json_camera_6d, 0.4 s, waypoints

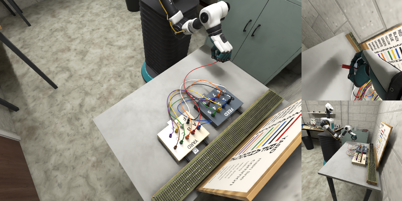R 338 -194 775, -4 69 72, 73 51 -45, 0, tips 17 38 106, 21 53 108, 6 45 62, -10 43 56, -22 42 51. Base. Camera 694, -5 -47 -88
{"arm": {"position": [0.338, -0.194, 0.775], "rotation": [0.679, -0.511, 0.527, 0.733, 0.514, -0.446], "gripper": 0.000, "thumb": [0.017, 0.038, 0.106], "index": [0.021, 0.053, 0.108], "middle": [0.006, 0.045, 0.062], "ring": [-0.010, 0.043, 0.056], "little": [-0.022, 0.042, 0.051]}, "base": [0.000, 0.000, 0.000]}

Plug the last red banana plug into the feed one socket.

{"arm": {"position": [0.364, -0.106, 0.709], "rotation": [0.535, -0.123, 0.836, 0.790, 0.423, -0.443], "gripper": 0.000, "thumb": [0.019, 0.050, 0.099], "index": [0.021, 0.043, 0.101], "middle": [0.006, 0.045, 0.063], "ring": [-0.010, 0.043, 0.056], "little": [-0.022, 0.042, 0.051]}, "base": [0.000, 0.000, 0.000]}
